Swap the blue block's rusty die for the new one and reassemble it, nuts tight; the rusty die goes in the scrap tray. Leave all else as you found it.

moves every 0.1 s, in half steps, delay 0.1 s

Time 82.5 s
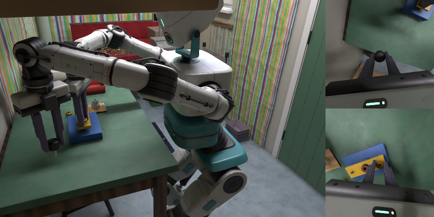C527 R428623459500600500509500400026e448560532 L425608399500600500566500575035e498556390

R502496502500382500500e494510501
R502496502500382500500
R502496502500384500500
R502496502500384500500
R502496502500382500500
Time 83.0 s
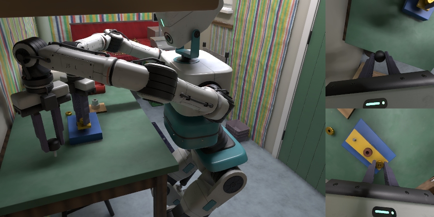C527 R428623459500600500597500475026e446564532 L425608399500600500566500575035e498556390

R500494502500382500500
R499494504500382500500
R499494504500382500500
R499494504500384500500
R499494504500384500500
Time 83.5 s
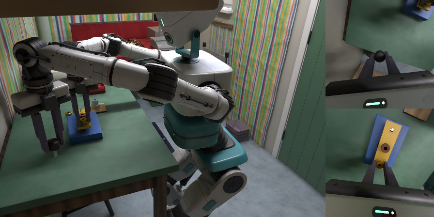C527 R428623459500600500573500569026e444569532 L425608399500600500566500575035e498556390

R498494502500382500500e500502498
R498492502500382500500
R498492502500384502500
R498492502500384502500
R498492502500382502500
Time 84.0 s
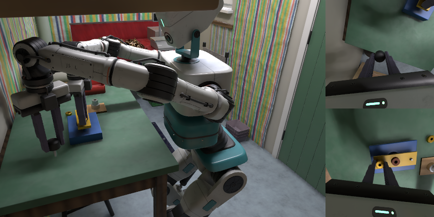C527 R428623460501600500470500595026e444571531 L425608399500600500566500575035e498556390

R498492502500390502500
R498492500500432500500
R498494500500476500500
hold
hold
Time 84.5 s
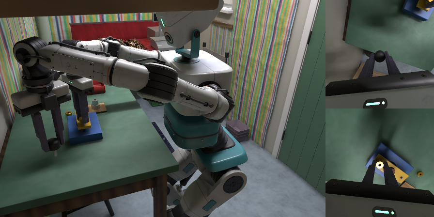C527 R428622460500600500426500567026e443572531 L425608399500600500566500575035e498556390

R502488500
R506478501500508500500
R527476498500544500500
R549484498500580500500e507474509
R577500498500596500500e515448519
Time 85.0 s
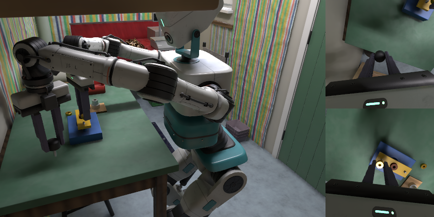C527 R433618459500600500451500587026e445568532 L425608399500600500566500575035e498556390

R597516499500600500500e521440520
R604530498500600498500e517460511
R602538498498598498500e514474500
R595548499498598498500e515476494
R585554497498600498500e514482486
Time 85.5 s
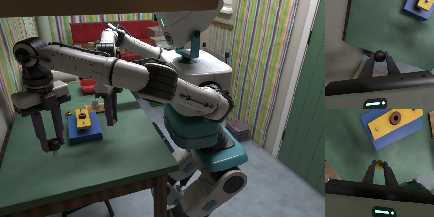C527 R460627459499600500541500591026e450556533 L425608399500600500566500575035e498556390

R561554497500600498500e509494483 L500498500500500502500
R535550499500596498500
R514540500498562500500
R504528501498524500500
R500518500
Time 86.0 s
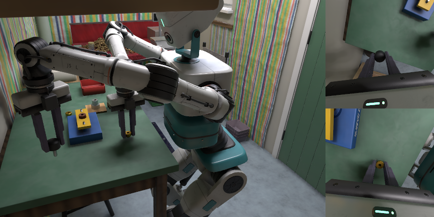C527 R469639459500600500589500546026e451556530 L425608399499600500566500575035e499556390

R500510500
R500504500
hold
hold
R500502500500500500540
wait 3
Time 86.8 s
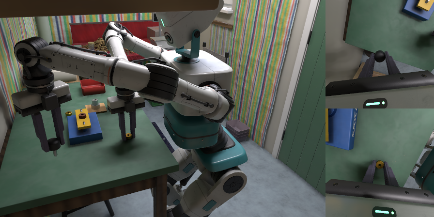C527 R469640459500600500589500546026e451556530 L425608399499600500566500575035e499556390

hold
R500500500
hold
hold
R500496500
R500492500
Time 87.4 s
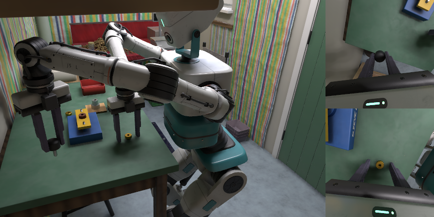C527 R469640459500600500589500546066e451556530 L425608399499600500566500575035e499556390

R500484500
R500476500
R494468501
R483458505500502500500
R464452513502504500500
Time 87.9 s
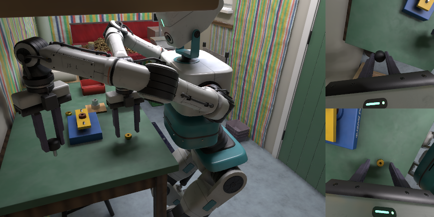C527 R468633459500600499589500546066e452554532 L425608399499600500566500575035e499556390

R436450518502506500500
R419454524500506500500
R411460529500506500500
R406466530500506500500
R404472530500506500500e494502523
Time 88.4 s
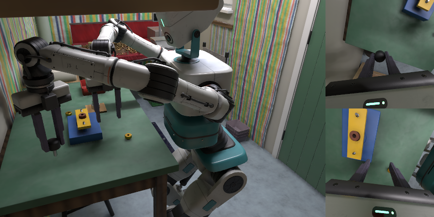C527 R446621466501600500591500541066e449554541 L425608399499600500566500575035e499556390

R406480530502506502500
R413488527502506502500
R428500521500506502500
R449510514500506502500
R470514510
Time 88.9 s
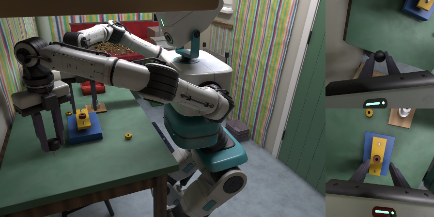C527 R425619472501600500594500535066e447557544 L425608399499600500566500575035e499556390

hold
hold
hold
R500500500
R500502500
R500510500
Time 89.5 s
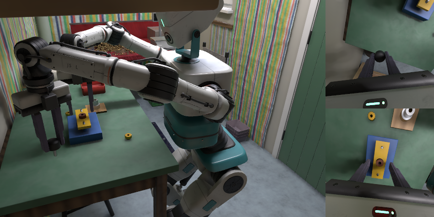C527 R423620473500600500594500535066e447558544 L425608399499600500566500575035e499556390

R500520500
R500528500
R502530500
R502522498
R500514500
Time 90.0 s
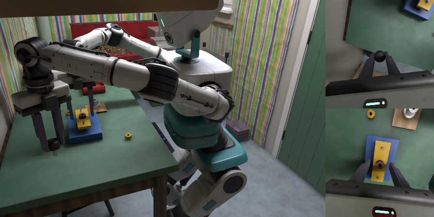C527 R423626473500600500594500535066e445560545 L425608399499600500566500575035e499556390

hold
R500502500
hold
hold
R500500500500500500471
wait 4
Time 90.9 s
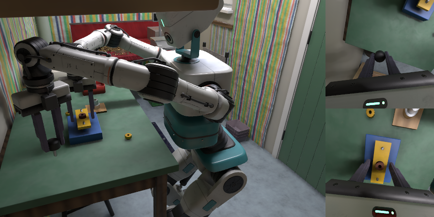C527 R423627473500600500594500535062e445561545 L425608399499600500566500575035e499556390

hold
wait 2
R500496500
R500488500
R500474500
R502458500
